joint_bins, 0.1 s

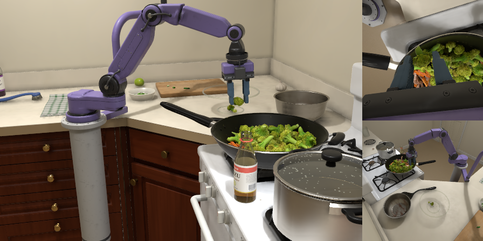R joints -17 0 31 77 2 70 66, 551 179 1088, 4 5 -100, 76 65 6, 37. Camera 1167 -988 1463, -56 77 -32, 81 58 -3

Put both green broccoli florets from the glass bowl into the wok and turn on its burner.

134 130 134 118 126 134 117 96
